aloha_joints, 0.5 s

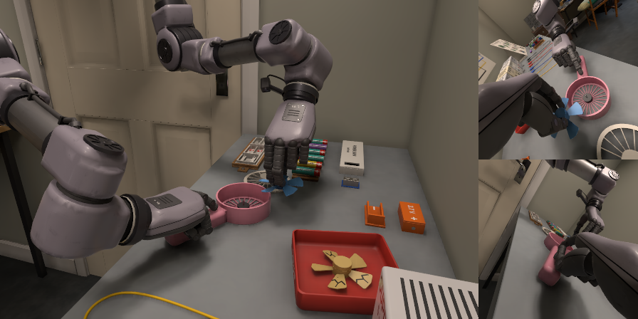R joints 16 -8 60 57 -81 -98, 424 6 8, -3 45 -89, 2 89 45, 0, tips 32 79 91, 26 110 121, 5 41 64, -11 38 58, -27 36 54. L joints 11 1 90 35 -87 -69, 469 178 73, 0 0 -100, -32 95 0, 17, tips 15 -28 124, 22 -60 126, 5 -60 125, -12 -41 57, -27 -39 52. Torso joints 607. Base. Camera 807 -284 343, -64 67 -38, 73 69 0
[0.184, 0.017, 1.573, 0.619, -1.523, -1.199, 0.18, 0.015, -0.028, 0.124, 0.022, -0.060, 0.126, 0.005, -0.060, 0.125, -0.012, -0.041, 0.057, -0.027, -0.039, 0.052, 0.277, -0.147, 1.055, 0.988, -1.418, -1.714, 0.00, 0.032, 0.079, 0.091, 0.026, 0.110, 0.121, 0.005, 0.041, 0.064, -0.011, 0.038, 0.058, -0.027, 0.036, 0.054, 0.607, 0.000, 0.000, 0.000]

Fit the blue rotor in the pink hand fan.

[0.054, -0.114, 1.726, 0.498, -1.568, -1.214, 0.02, 0.018, -0.053, 0.116, 0.021, -0.044, 0.120, 0.005, -0.050, 0.120, -0.012, -0.042, 0.056, -0.028, -0.041, 0.050, 0.280, -0.146, 1.030, 0.984, -1.401, -1.735, 0.00, 0.031, 0.068, 0.102, 0.026, 0.108, 0.121, 0.005, 0.041, 0.064, -0.011, 0.038, 0.058, -0.027, 0.036, 0.054, 0.606, 0.000, 0.000, 0.000]
